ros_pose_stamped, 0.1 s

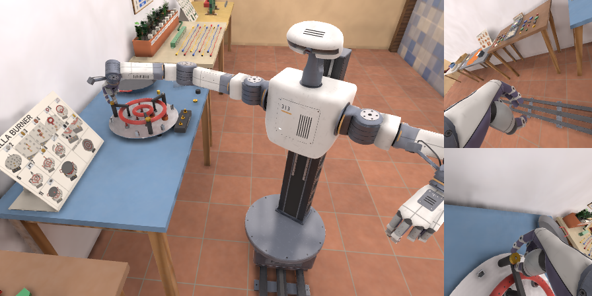R 330 -885 113, 0 1 -100, -25 -97 -1, 2, tips 3 34 125, 27 60 125, 7 43 71, -10 40 63, -21 39 56. L 420 410 223, 0 -1 -100, -94 34 0, 25, tips 15 -27 124, 24 -67 126, 7 -67 126, -10 -40 66, -21 -40 60. Base. Camera 1008 308 819, -62 -47 -63, -59 80 -1
right_pose: {position: {x: 0.3298, y: -0.8854, z: 0.1134}, orientation: {x: -0.992, y: 0.126, z: 0.002, w: 0.003}}
right_gripper: {position: 0.0025}
right_thumb: {thumb_x: 0.0029, thumb_y: 0.0340, thumb_z: 0.1247}
right_index: {index_x: 0.0266, index_y: 0.0596, index_z: 0.1252}
right_middle: {middle_x: 0.0067, middle_y: 0.0433, middle_z: 0.0713}
right_ring: {ring_x: -0.0096, ring_y: 0.0404, ring_z: 0.0629}
right_little: {little_x: -0.0210, little_y: 0.0393, little_z: 0.0565}
left_pose: {position: {x: 0.4200, y: 0.4098, z: 0.2230}, orientation: {x: 0.574, y: -0.819, z: 0.003, w: 0.004}}
left_gripper: {position: 0.0250}
left_thumb: {thumb_x: 0.0148, thumb_y: -0.0267, thumb_z: 0.1243}
left_index: {index_x: 0.0238, index_y: -0.0668, index_z: 0.1255}
left_middle: {middle_x: 0.0068, middle_y: -0.0666, middle_z: 0.1256}
left_ring: {ring_x: -0.0098, ring_y: -0.0399, ring_z: 0.0660}
left_little: {little_x: -0.0212, little_y: -0.0395, little_z: 0.0595}
base: {forward: 0.0000, left: 0.0000, turn_left: 0.000}

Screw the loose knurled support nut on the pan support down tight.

right_pose: {position: {x: 0.3299, y: -0.8853, z: 0.1134}, orientation: {x: -0.992, y: 0.126, z: 0.003, w: 0.003}}
right_gripper: {position: 0.0001}
right_thumb: {thumb_x: 0.0139, thumb_y: 0.0390, thumb_z: 0.1226}
right_index: {index_x: 0.0196, index_y: 0.0546, index_z: 0.1222}
right_middle: {middle_x: 0.0066, middle_y: 0.0433, middle_z: 0.0713}
right_ring: {ring_x: -0.0097, ring_y: 0.0405, ring_z: 0.0622}
right_little: {little_x: -0.0206, little_y: 0.0393, little_z: 0.0565}
left_pose: {position: {x: 0.4201, y: 0.4099, z: 0.2227}, orientation: {x: 0.574, y: -0.819, z: 0.003, w: 0.004}}
left_gripper: {position: 0.0248}
left_thumb: {thumb_x: 0.0148, thumb_y: -0.0264, thumb_z: 0.1245}
left_ring: {ring_x: -0.0098, ring_y: -0.0399, ring_z: 0.0658}
left_little: {little_x: -0.0215, little_y: -0.0396, little_z: 0.0590}
